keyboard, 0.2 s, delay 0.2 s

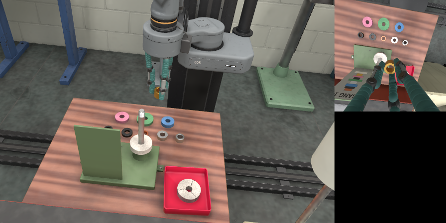R 17 519 659, 1 100 1, 68 -1 73, 28. Base. Camera 1499, 5 67 74, 100 -8 0

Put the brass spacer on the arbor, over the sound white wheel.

> a11 f16 s11 x6
